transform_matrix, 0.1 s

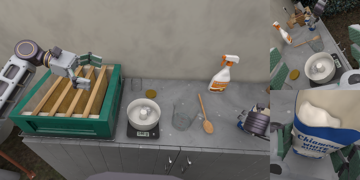R 540 -560 879, 52 -56 -65, -74 -67 -1, 72. L 515 171 1160, -6 -96 -29, -99 10 -11, 112. Camera 109 3 1464, 73 4 -68, 6 -100 0
right matrix: 0.431 -0.739 0.517 0.540 -0.481 -0.673 -0.562 -0.560 0.764 -0.006 -0.646 0.879; gripper: 0.072
left matrix: -0.133 -0.989 -0.061 0.515 -0.275 0.096 -0.956 0.171 0.952 -0.111 -0.285 1.160; gripper: 0.112

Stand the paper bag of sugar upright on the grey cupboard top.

right matrix: 0.434 -0.740 0.515 0.539 -0.483 -0.673 -0.561 -0.558 0.761 -0.005 -0.649 0.875; gripper: 0.063
left matrix: -0.135 -0.989 -0.061 0.515 -0.274 0.096 -0.957 0.172 0.952 -0.112 -0.284 1.160
